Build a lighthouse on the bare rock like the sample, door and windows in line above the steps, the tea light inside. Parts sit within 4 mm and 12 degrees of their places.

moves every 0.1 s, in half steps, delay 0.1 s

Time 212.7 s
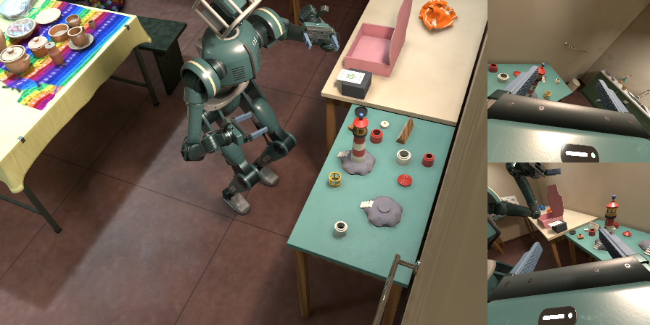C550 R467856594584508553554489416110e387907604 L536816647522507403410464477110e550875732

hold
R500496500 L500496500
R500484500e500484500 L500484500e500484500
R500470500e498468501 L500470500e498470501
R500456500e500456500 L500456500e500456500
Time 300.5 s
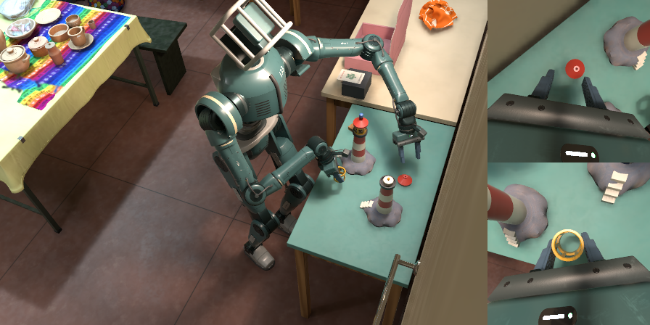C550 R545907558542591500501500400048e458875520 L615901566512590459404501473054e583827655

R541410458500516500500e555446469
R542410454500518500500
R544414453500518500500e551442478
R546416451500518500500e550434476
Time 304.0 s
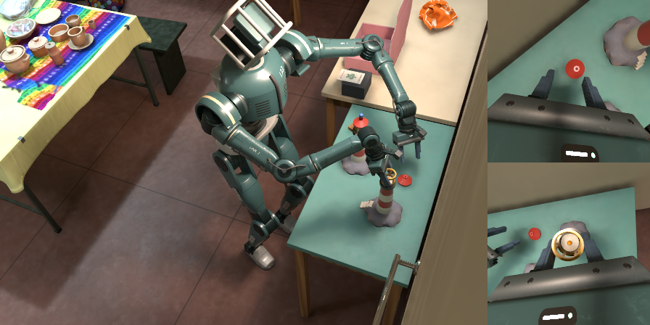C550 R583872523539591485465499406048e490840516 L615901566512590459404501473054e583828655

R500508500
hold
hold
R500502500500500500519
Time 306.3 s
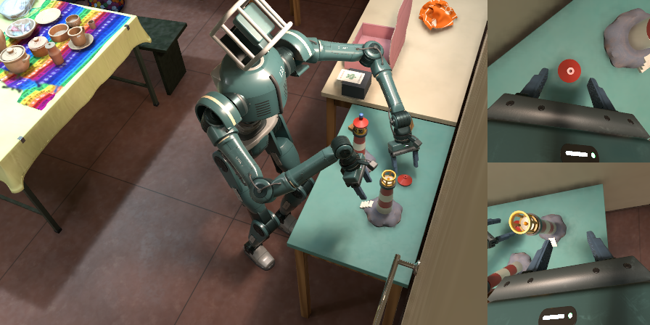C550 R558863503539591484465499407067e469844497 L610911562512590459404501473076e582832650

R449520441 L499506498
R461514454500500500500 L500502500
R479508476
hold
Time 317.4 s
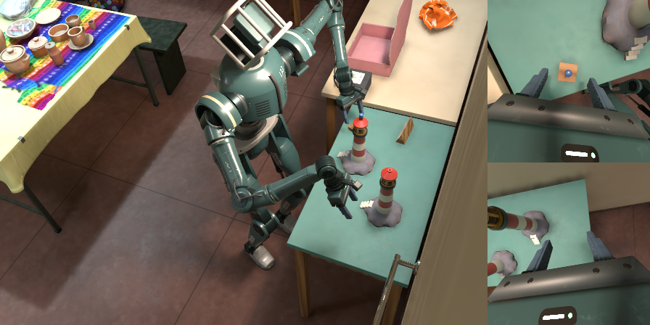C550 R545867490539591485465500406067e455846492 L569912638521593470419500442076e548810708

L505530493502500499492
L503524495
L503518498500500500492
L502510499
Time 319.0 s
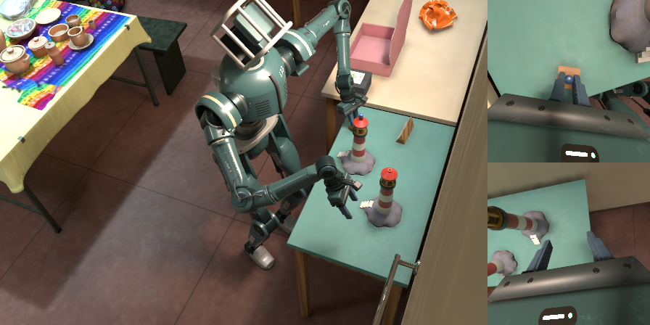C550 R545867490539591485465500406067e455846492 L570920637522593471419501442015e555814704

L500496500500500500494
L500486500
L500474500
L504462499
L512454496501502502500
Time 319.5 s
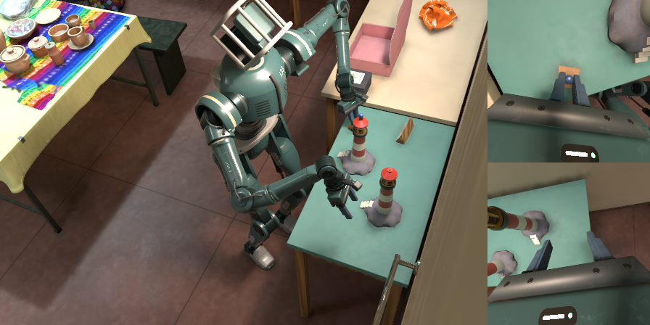C550 R545867490539591485465500406067e455846492 L570917637522593471419501442015e553813705

L520438484
L528422471500504500500
L527414456
L523416446500504500500
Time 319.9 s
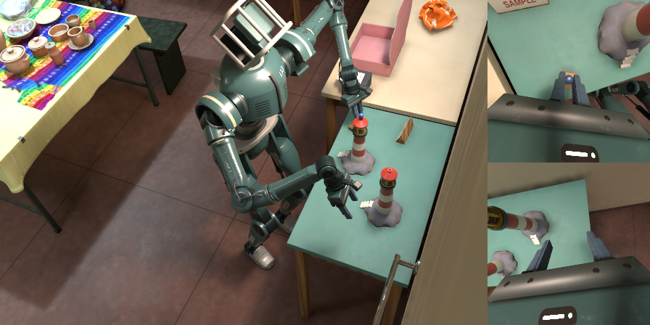C550 R545867490539591485465499406067e455846492 L574904634521593471418501443015e548809709

L522418437500504500500
L518422432500504500500
L516424426500504500500
L516428424500504500500
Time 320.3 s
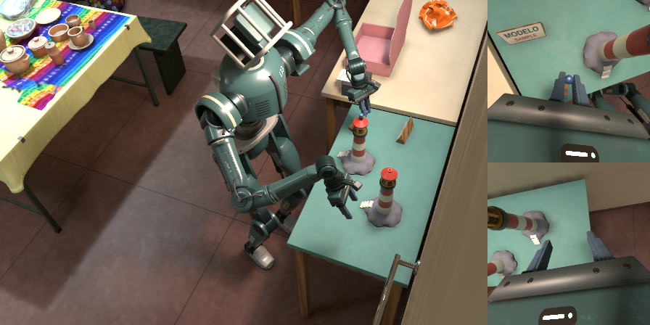C550 R545867490539591485465499406067e455846492 L579887621520593470416501445015e552810706

L514434420499504498500
L511436417499504498500
L510440416500504500500
Re500502500 L509442411e562500418
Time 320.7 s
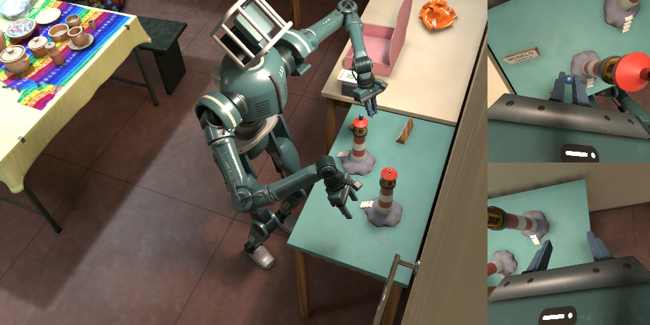C550 R545867490539591485465499406067e455846492 L582872604520593469415501448015e565813695

L507446408500504500500e559494413
L505450407499504498500e552490408
L503458404e544492404
L502460402499504498500e536488397
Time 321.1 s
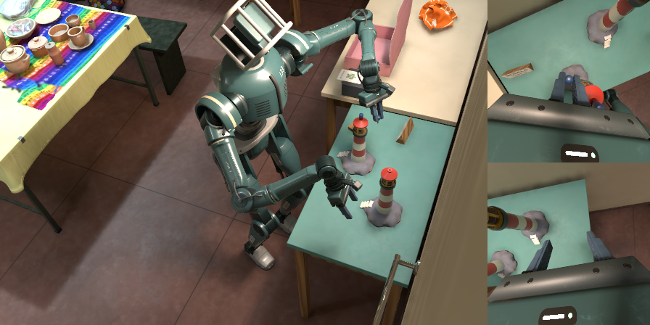C550 R545867490539591485465499406067e455847492 L583860585518593469413500450015e577813676

L500466400e529484401
L500468400498504501500
L499474399498504501500
L495478397499504498500
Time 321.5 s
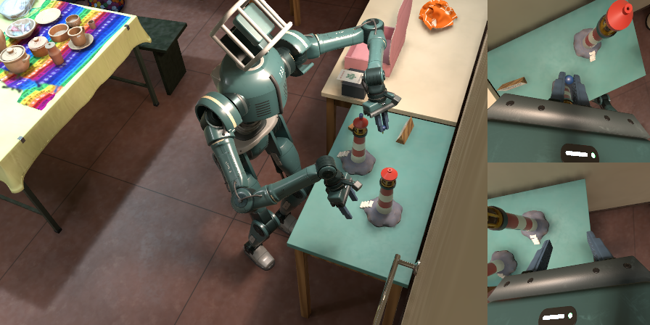C550 R545867490539591485465499406067e455847492 L584852563517593468412500452015e584810654

L494484395499504498500
L494490395
L492496399497504500500
L492500409
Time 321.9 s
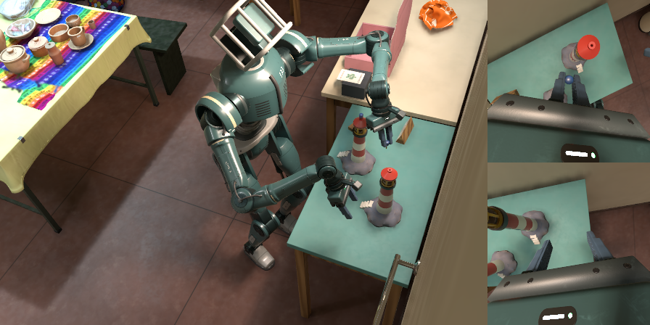C550 R545867490539591485465499406067e455847492 L583849541516593468411500455015e584808632

L494502431
L496504452500502500500
L499502476
hold
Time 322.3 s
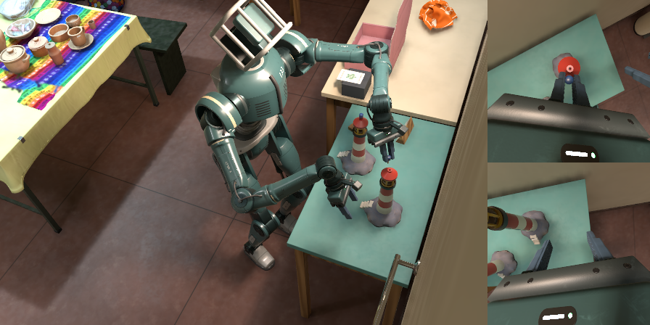C550 R545867490539591485465499406067e455847492 L582849526516593467410500456015e581808617

L501500502
hold
hold
hold
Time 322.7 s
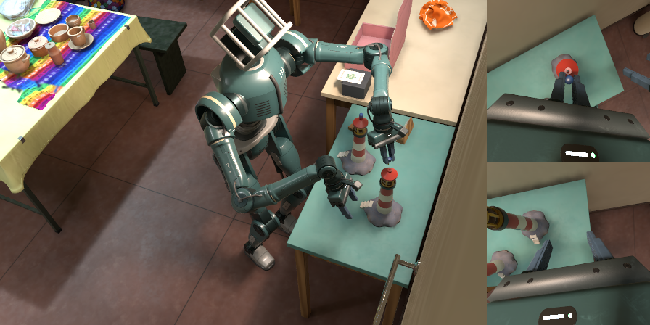C550 R545867490539591485465500406067e455847492 L582849525516593467410500457015e580808617

hold
L503502495
L507506489
L507510487
L506512488
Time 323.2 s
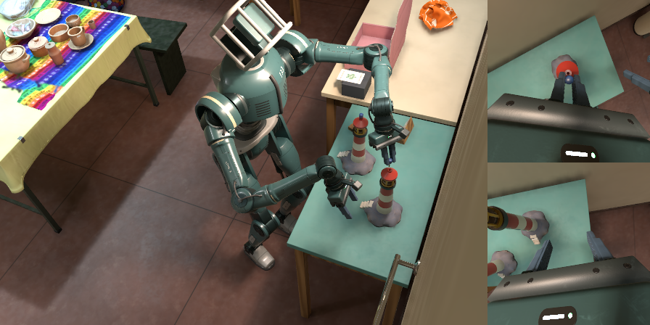C550 R545867490539591485465500406067e455847492 L583850523516593467410500457015e580808616

L502514493
L502516499
L500516500
L500516500
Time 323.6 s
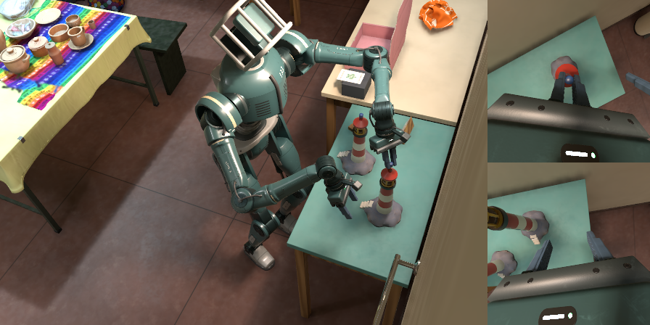C550 R545867490539591485465499406067e455847492 L583853522516593467410500457015e580809614

L500518500
L500516500
L500510500
hold
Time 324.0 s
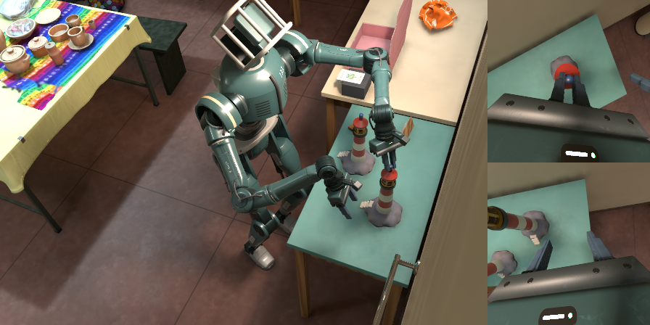C550 R545867490539591485465500406067e455847492 L583856522516593467410500457015e580811615

hold
L501500502500498500519
hold
L500500500
hold
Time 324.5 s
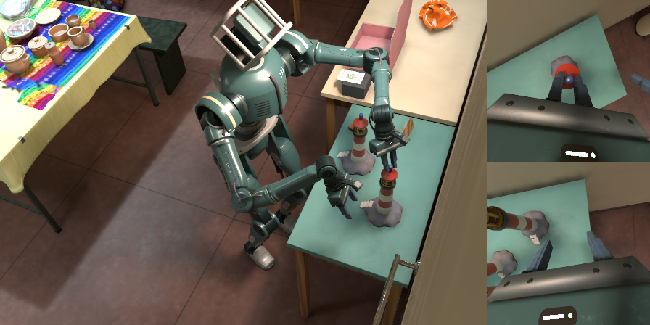C550 R545867490539591485465500406067e455847492 L583856522516593467410500456025e580811615

hold
hold
hold
hold
L498486504500502500540
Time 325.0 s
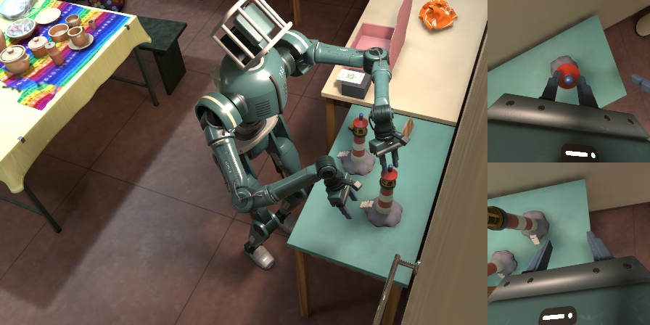C550 R545867490539591485465500406067e455847492 L583856522516593467410500456034e580811615

L496470511500502500540
L492456522500500500540
L483452534500498500540
L473462557502500499540
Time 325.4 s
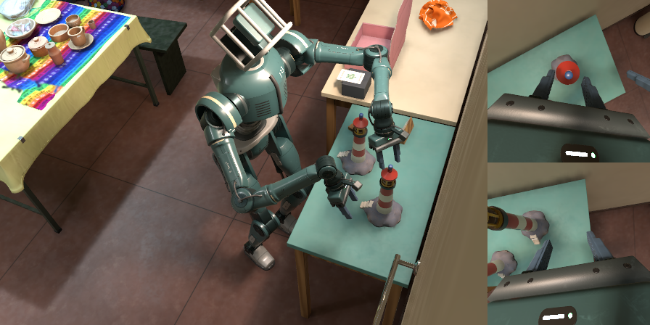C550 R545867490539591485465500406067e455847492 L582851525516593467410500457057e580809617

L467474574502500499540
L464484580500500500535
L462486578e512488567
L470490565
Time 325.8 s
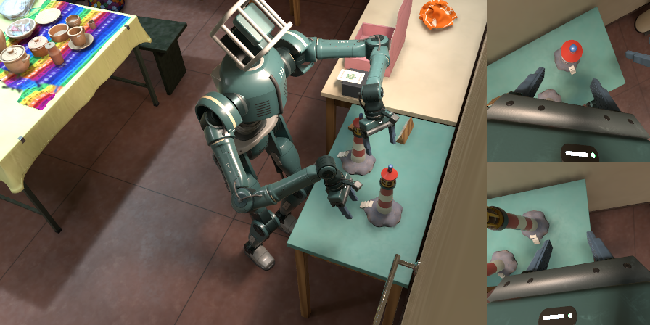C550 R545867490539591485465500406067e455847492 L576844539517593467410501456093e583806628

L477494551
L487498528
hold
L500500500
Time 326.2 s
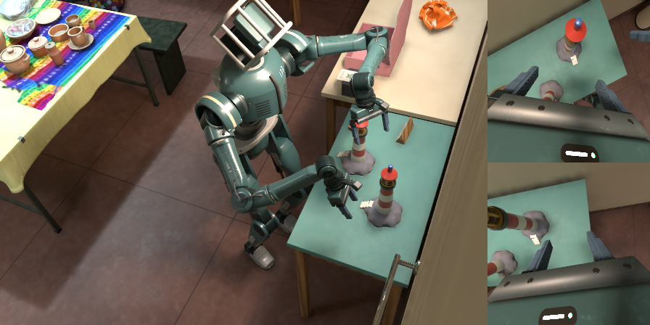C550 R545867490539591485465500406067e455847492 L570843549517593467410500456110e584805637

hold
hold
hold
hold
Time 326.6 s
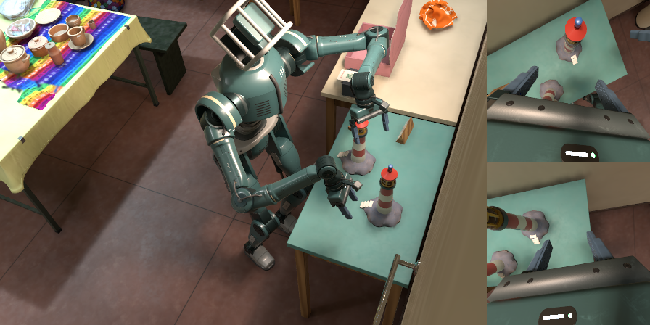C550 R545867490539591485465499406067e455847492 L570843549516593467410500456110e584805637

hold
hold
hold
hold
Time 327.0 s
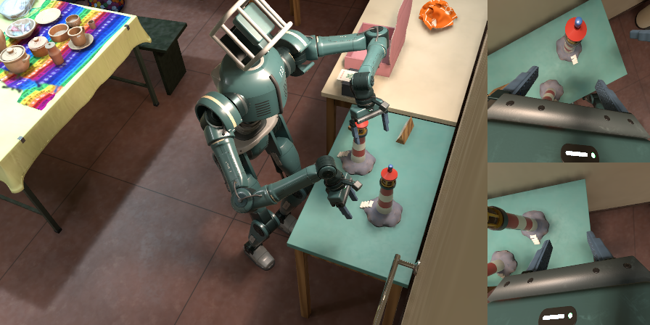C550 R545867490539591485465500406067e455847492 L570843549516593467410500456110e584805637

done
